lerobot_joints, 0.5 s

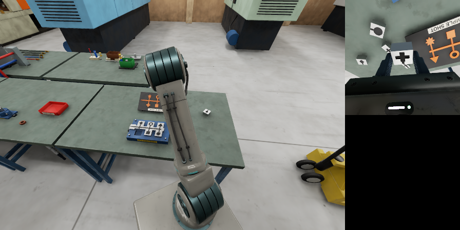R joints -5 33 -22 100 1 33 36, 613 -160 160, 21 -25 -95, 76 65 0, 44. Torso joints 583. Base. Camera -2 118 735, 64 -28 -72, -40 -92 0
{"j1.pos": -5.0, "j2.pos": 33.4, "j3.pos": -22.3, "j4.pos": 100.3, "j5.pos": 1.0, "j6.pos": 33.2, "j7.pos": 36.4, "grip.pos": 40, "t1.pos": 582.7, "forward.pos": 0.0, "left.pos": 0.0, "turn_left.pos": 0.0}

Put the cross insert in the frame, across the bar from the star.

{"j1.pos": -22.9, "j2.pos": 28.5, "j3.pos": -23.2, "j4.pos": 110.0, "j5.pos": -3.8, "j6.pos": 29.8, "j7.pos": 46.0, "grip.pos": 31, "t1.pos": 582.8, "forward.pos": 0.0, "left.pos": 0.0, "turn_left.pos": 0.0}
